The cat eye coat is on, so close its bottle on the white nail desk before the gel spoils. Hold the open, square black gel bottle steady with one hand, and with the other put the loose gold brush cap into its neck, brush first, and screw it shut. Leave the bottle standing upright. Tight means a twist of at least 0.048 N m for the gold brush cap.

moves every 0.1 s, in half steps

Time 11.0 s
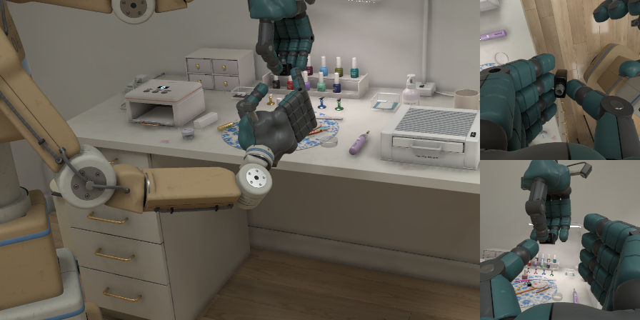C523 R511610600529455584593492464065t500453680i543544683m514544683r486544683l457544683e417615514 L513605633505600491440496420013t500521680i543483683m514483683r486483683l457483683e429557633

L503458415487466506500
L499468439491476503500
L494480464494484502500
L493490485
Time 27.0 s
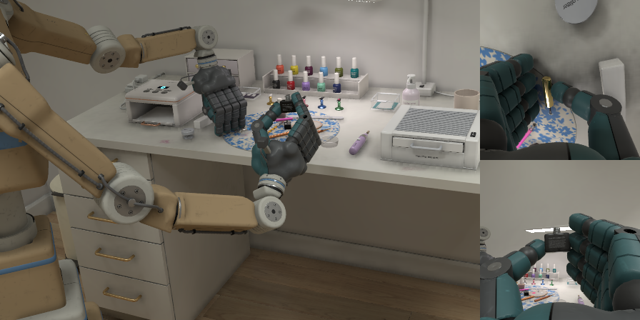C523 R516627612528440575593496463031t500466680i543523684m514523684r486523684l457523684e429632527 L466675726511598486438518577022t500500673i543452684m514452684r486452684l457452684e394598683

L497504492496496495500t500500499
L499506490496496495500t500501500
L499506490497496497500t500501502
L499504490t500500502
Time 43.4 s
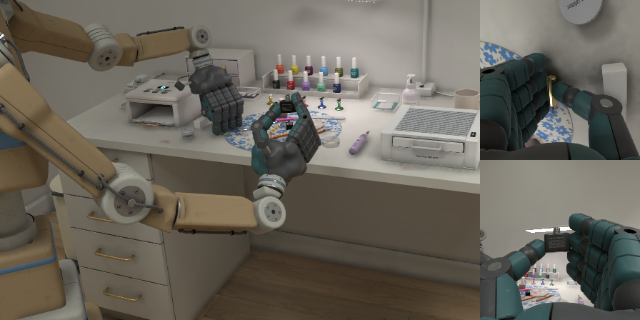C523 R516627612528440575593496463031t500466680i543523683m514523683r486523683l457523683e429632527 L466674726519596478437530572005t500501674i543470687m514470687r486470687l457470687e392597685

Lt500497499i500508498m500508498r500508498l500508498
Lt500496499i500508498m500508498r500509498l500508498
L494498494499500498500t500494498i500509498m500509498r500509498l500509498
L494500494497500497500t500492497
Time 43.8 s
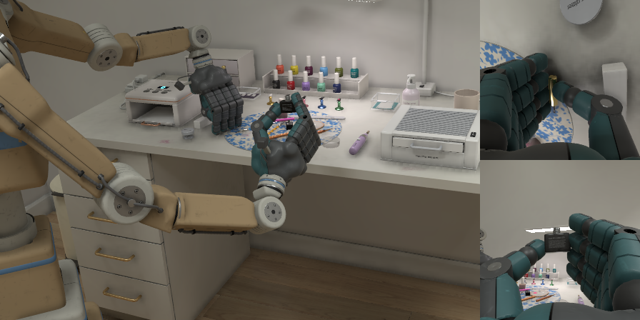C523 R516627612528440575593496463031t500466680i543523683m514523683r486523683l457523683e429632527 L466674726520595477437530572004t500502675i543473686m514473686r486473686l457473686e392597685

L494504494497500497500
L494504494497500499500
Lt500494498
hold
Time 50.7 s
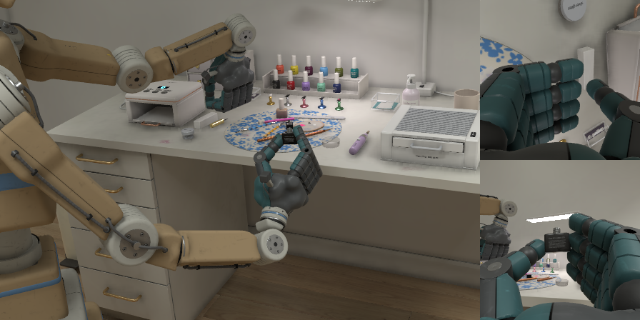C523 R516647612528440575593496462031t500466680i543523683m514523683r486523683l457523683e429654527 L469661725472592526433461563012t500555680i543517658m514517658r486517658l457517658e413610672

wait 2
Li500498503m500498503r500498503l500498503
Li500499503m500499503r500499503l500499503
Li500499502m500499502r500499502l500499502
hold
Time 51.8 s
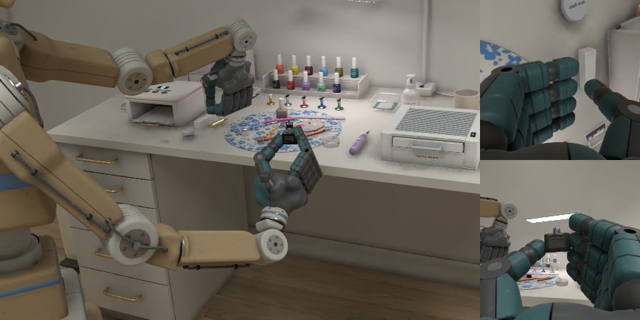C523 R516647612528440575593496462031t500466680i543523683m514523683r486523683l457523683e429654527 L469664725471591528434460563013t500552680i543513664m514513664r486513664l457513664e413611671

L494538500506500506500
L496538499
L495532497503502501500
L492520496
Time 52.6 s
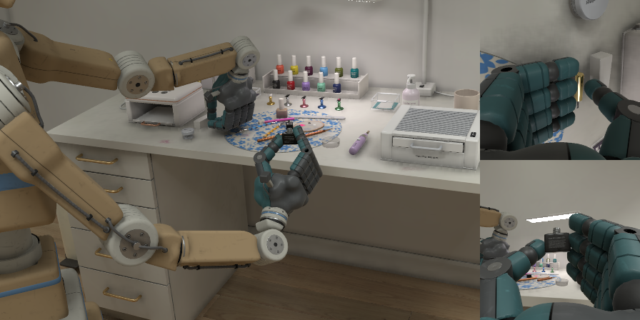C523 R516647612528440575593496462031t500466680i543523683m514523683r486523683l457523683e429654527 L468675726468590531436455562013t500552680i543513664m514513664r486513664l457513664e414613668

hold
hold
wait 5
L492496496500498500500
L490500495
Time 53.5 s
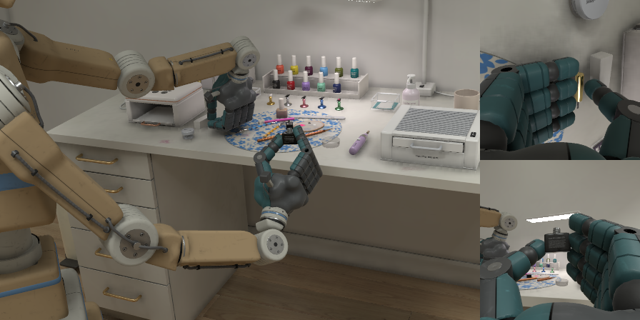C523 R516647612528440575593496462031t500466680i543523683m514523683r486523683l457523683e429654527 L468675726468590531435456562013t500552680i543513664m514513664r486513664l457513664e415612668

L490502495500498500500
L490502495
L492500496502498499500
L491500499
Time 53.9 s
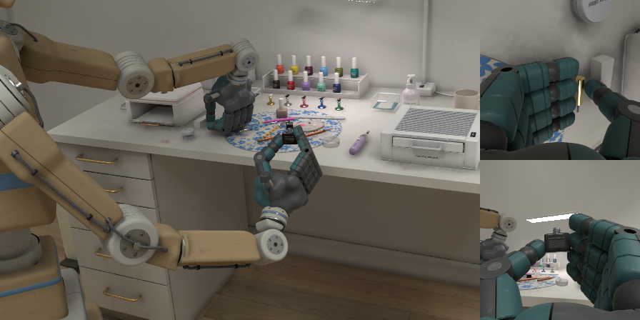C523 R516647612528440575593496462031t500466680i543523683m514523683r486523683l457523683e429654527 L468677726467589531435455561013t500552680i543513664m514513664r486513664l457513664e414613668

L489500499
L489500499500500500500
L491502499
L492502496
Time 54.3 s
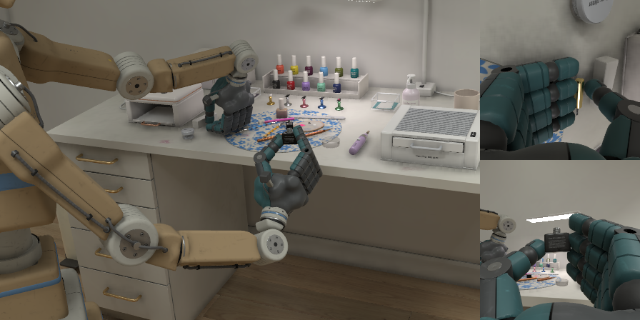C523 R516647612528440575593496462031t500466680i543523683m514523683r486523683l457523683e429654527 L467678727467589531435455561013t500552680i543513664m514513664r486513664l457513664e414614668

L494500496
L494500496
hold
L494496494
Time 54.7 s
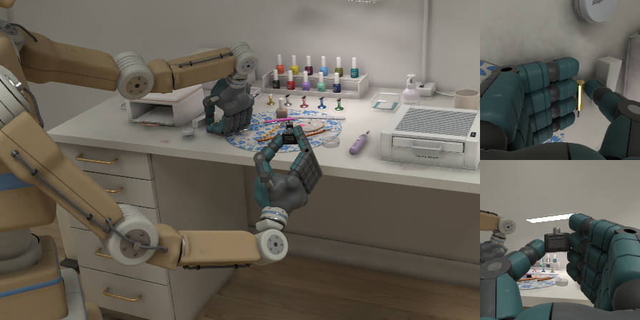C523 R516647612528440575593496462031t500466680i543523683m514523683r486523683l457523683e429654527 L467679727467589531434455561013t500552680i543513664m514513664r486513664l457513664e414613668

hold
hold
L494496496i500499501m500499501r500499501l500499501
L494498496
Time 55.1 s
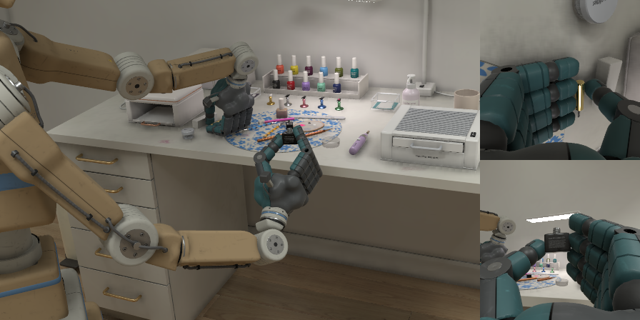C523 R516647612528440575593496462031t500466680i543523683m514523683r486523683l457523683e429654527 L467679727467589531434455561013t500552680i543513664m514513664r486513664l457513664e414614668

Li500498502m500498502r500498502l500498502
hold
Li500498502m500498502r500498502l500498502
L494500494i500498502m500498502r500498502l500498502
Lt500489500
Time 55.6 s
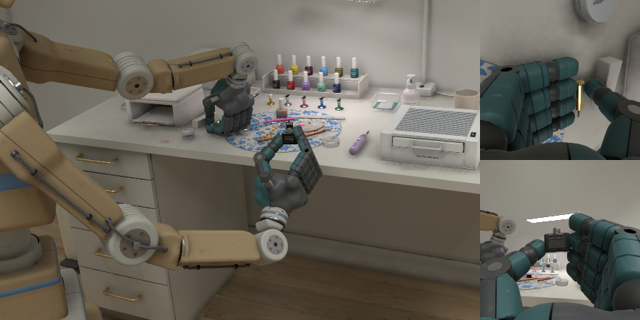C523 R516647612528440575593496463031t500466680i543523683m514523683r486523683l457523683e429654527 L467679727468589531434455560014t500552680i543512664m514512664r486512664l457512664e414614668

Lt500494502m500498501
Li500498501r500498501l500498501
Lt500496502
Lt500496503i500499500m500499500r500499500l500498500
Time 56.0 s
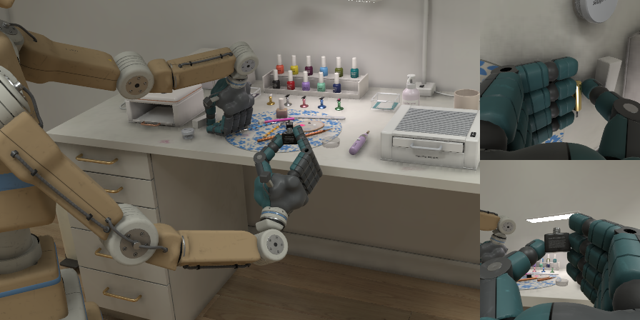C523 R516647612528440575593496462031t500466680i543523683m514523683r486523683l457523683e429654527 L467679727467589531434455560010t500547682i543511665m514511665r486511665l457511665e414613668

Li500499499m500499499r500499499l500499499
L494502494498500501500t500495502i500500498m500500498r500500498l500500498
Lt500493501i500501499m500501499r500501499l500501499
hold
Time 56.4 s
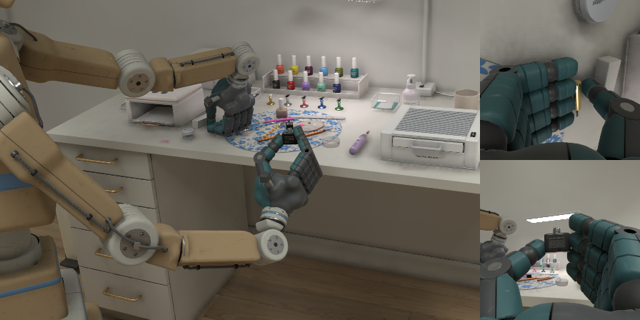C523 R516647612528440575593496462031t500466680i543523683m514523683r486523683l457523683e429654527 L467679727466589531435454560009t500546684i543511663m514511663r486511663l457511663e415612668

hold
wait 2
L492504494500500500500
L492502494501500502500
L494502494503500503500
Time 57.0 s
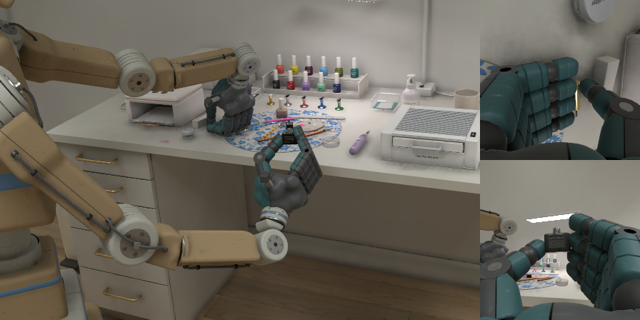C523 R516647612528440575593496462031t500466680i543523683m514523683r486523683l457523683e429654527 L467679727465588532435452559007t500545684i543512664m514512664r486512664l457512664e416611667

L492500494503500503500
Lt500495500
Lt500495500i500501501m500501501r500501501l500501501
Lt500495500
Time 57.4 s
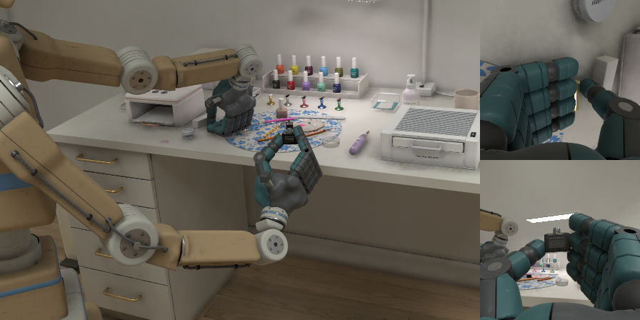C523 R516647612528440575593496463031t500466680i543523683m514523683r486523683l457523683e429654527 L467679727463587534436450559006t500544684i543512664m514512664r486512664l457512664e417610666

Lt500494501i500502501m500502501r500502501l500502501
Li500501500m500501500r500501500l500501500
L494498494
Li500499499m500499499r500499499l500499499
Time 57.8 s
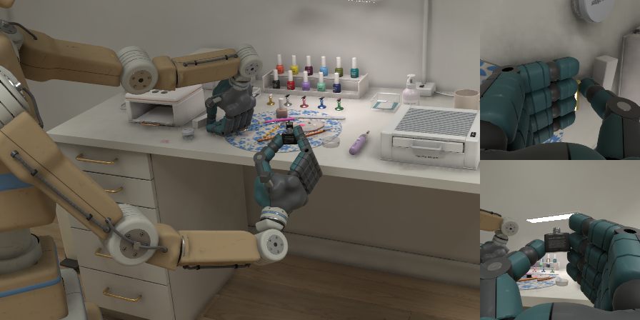C523 R516647612528440575593496462031t500466680i543523683m514523683r486523683l457523683e429654527 L467679727463586534436450558005t500544685i543513665m514513665r486513665l457513665e418609666

L492496494t500494500i500498499m500498499r500498499l500498499
Li500497500m500497500r500497500l500497500
L492496494t500494500i500497500m500497500r500497500l500497500
Li500499500m500499500r500499500l500499500
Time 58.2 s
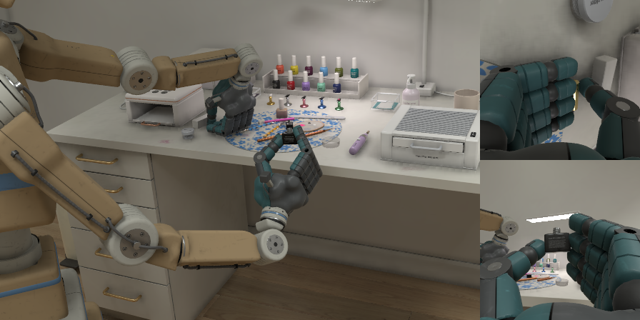C523 R516647612528440575593496463031t500466680i543523683m514523683r486523683l457523683e429654527 L467678727463586534436450558006t500543686i543511664m514511664r486511664l457511664e417610666

Lt500494501i500501500m500501500r500501500l500501500
Li500502500m500502500r500502500l500502500
hold
L492496494t500494500
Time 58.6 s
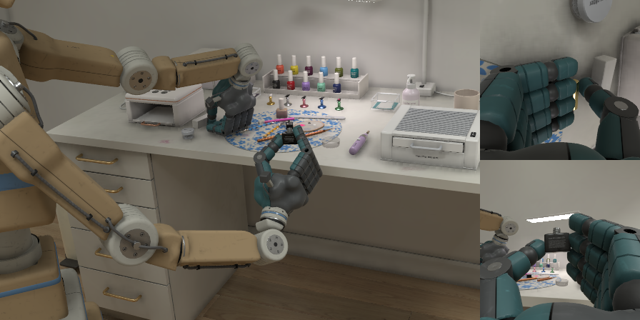C523 R516647612528440575593496462031t500466680i543523683m514523683r486523683l457523683e429654527 L467678727463586534436450558004t500542687i543511664m514511664r486511664l457511664e417610666

L492494494t500494500i500502500m500502500r500502500l500502500
L492490494
L494486494t500494500i500503499m500503499r500503499l500503499
L494484496
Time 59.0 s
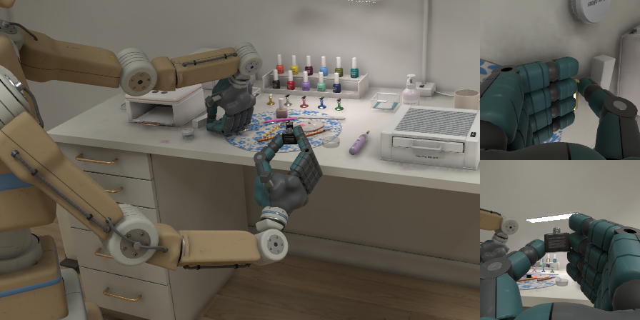C523 R516647612528440575593496463031t500466680i543523683m514523683r486523683l457523683e429654527 L467677727463587534436450559003t500541687i543512665m514512665r486512665l457512665e417611666

L492480496t500493500i500502498m500502498r500502498l500502498
L492476494l500501498
L492474494t500493500i500500498m500500498r500500498l500500498
L492476494i500499499m500499499r500499499l500499499
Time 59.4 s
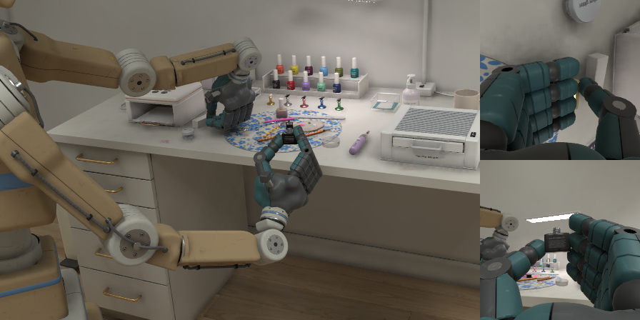C523 R516647612528440575593496463031t500466680i543523683m514523683r486523683l457523683e429654527 L467673727464587534436450559002t500541688i543513663m514513663r486513663l457513663e416611667

L492478496i500498500m500498500r500498500l500498500
L494484496
hold
hold
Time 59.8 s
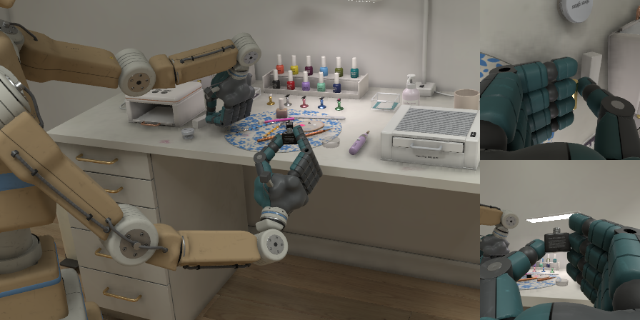C523 R516647612528440575593496463031t500466680i543523683m514523683r486523683l457523683e429654527 L467671727464587534436451559003t500539688i543511664m514511664r486511664l457511664e415611668

hold
Lt500506498i500502500m500502500r500502500l500502500
Lt500504498i500503500m500503500r500503500l500503500
Lt500504498
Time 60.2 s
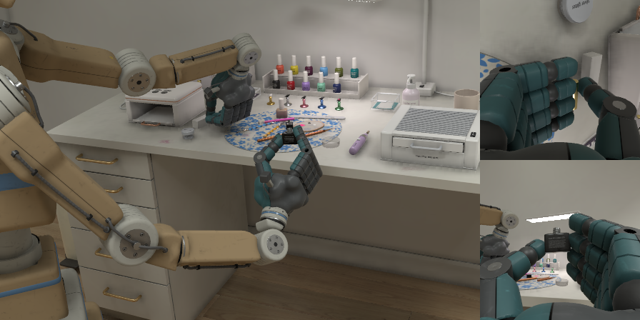C523 R516647612528440575593496463031t500466680i543523683m514523683r486523683l457523683e429654527 L467671727463587534436450559004t500542687i543512664m514512664r486512664l457512664e415611668

Lt500504498i500503500m500503500r500503500l500503500
Lt500506498
Lt500508499i500501500m500501500r500501500l500501500
Lt500511500i500499500m500499500r500499500l500499500
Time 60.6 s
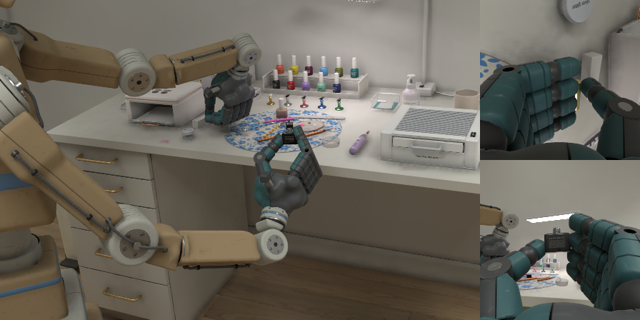C523 R516647612528440575593496462031t500466680i543523683m514523683r486523683l457523683e429654527 L467671727463587534436450559007t500547685i543514664m514514664r486514664l457514664e415611668

Lt500502499i500498500m500498500r500498500l500498500
Lt500494498
Lt500492499
Lt500491499
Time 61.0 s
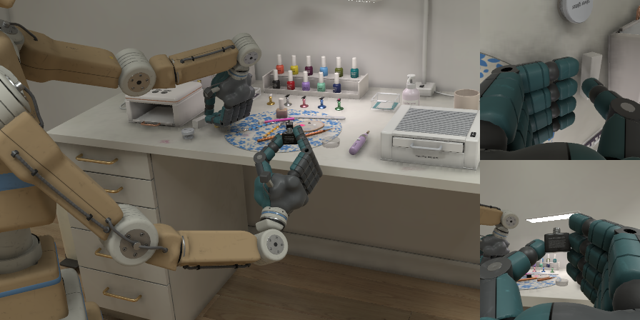C523 R516647612528440575593496462031t500466680i543523683m514523683r486523683l457523683e429654527 L467671727463587534436450559009t500547684i543513664m514513664r486513664l457513664e415611668

Lt500492498
Lt500504498i500501498m500501498r500501498l500501498
Lt500505498
hold
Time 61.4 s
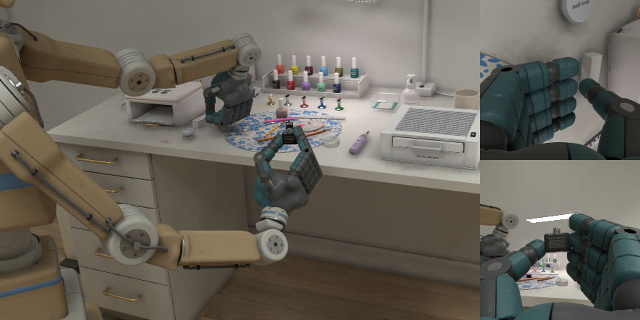C523 R516647612528440575593496462031t500466680i543523683m514523683r486523683l457523683e429654527 L467671727463587534436450559006t500545683i543513663m514513663r486513663l457513663e415611668

Lt500507498i500501499m500501499r500501499l500501499
Lt500508499
Lt500508499
Lt500508499
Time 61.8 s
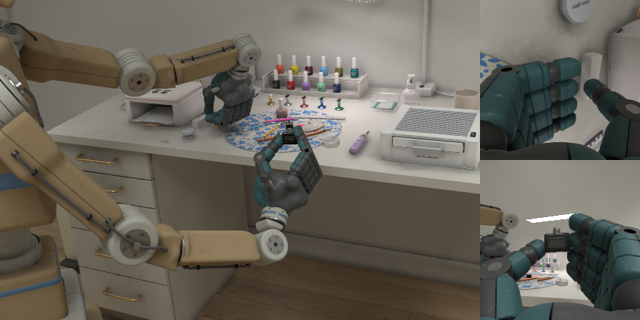C523 R516647612528440575593496462031t500466680i543523683m514523683r486523683l457523683e429654527 L467671727463587534436450559011t500551681i543514662m514514662r486514662l457514662e415611668

hold
hold
hold
hold
L498500494499500498500
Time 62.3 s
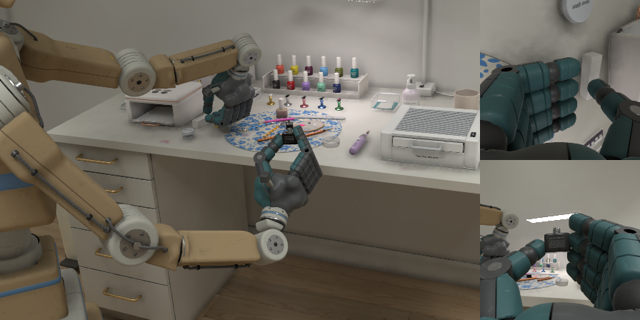C523 R516647612528440575593496462031t500466680i543523683m514523683r486523683l457523683e429654527 L467671727464587533436451559017t500557681i543514662m514514662r486514662l457514662e415611668

L502506493497500497500
L504508492497498497500
L506508492496498495500
L505510490496498495500
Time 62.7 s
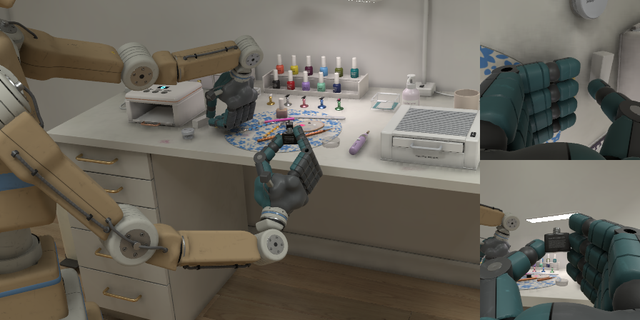C523 R516647612528440575593496462031t500466680i543523683m514523683r486523683l457523683e429654527 L469675726465589530434454560018t500557681i543514662m514514662r486514662l457514662e418607667

L501510491
L497506491499500496500
L490504489
hold
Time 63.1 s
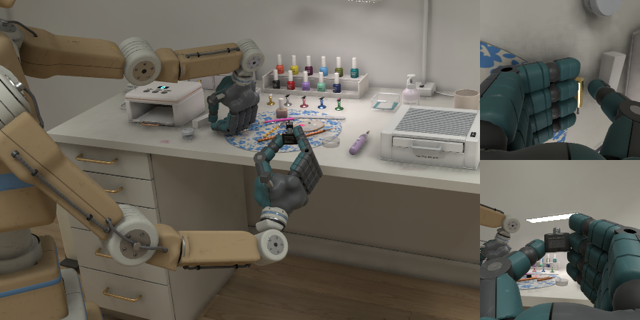C523 R516647612528440575593496462031t500466680i543523683m514523683r486523683l457523683e429654527 L470677726467590529433456560018t500557681i543514662m514514662r486514662l457514662e420604666

L487496494
R497494497
hold
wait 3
R497498497e515496506 L489498491e507494496
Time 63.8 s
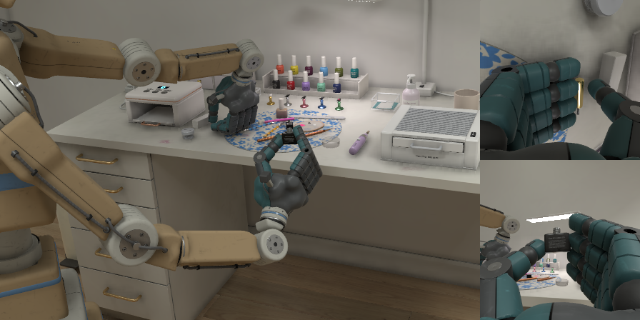C523 R516647612528440575593496462031t500466680i543523683m514523683r486523683l457523683e428654527 L470678726467590529433456560018t500557681i543514662m514514662r486514662l457514662e420604666

R497508497e515504506 L489506491e507506496
R497512497e515510506 L489510491e506516498
R497506497e513506506 L489504493e506508498
R497496499e513496506 L489500493e507496496
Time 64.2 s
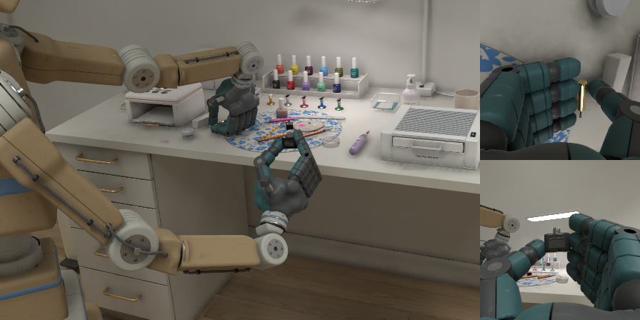C523 R516650612528440575593496463031t500466680i543523683m514523683r486523683l457523683e428657527 L470680726467590529433456560017t500557681i543514662m514514662r486514662l457514662e419609667

Re515492506 Li500499501m500499501r500499501l500499501e510486492
hold
Li500498501m500498501r500498501l500498501
Lt500496500
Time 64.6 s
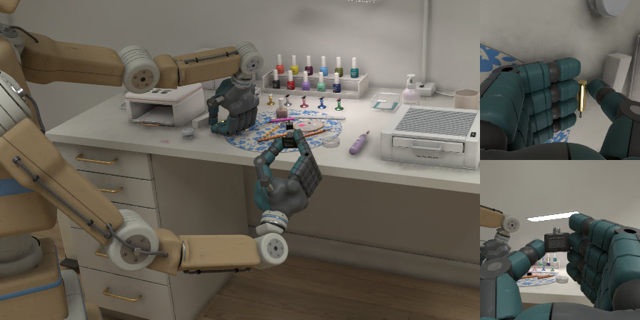C523 R516650612528440575593496463031t500466680i543523683m514523683r486523683l457523683e429657527 L470680726467590529433456560017t500557681i543514662m514514662r486514662l457514662e419609667

Lt500487499i500497501m500497501r500497501l500497501
Lt500487500
Lt500488500i500498502m500498502r500498502l500498502
Lt500487499
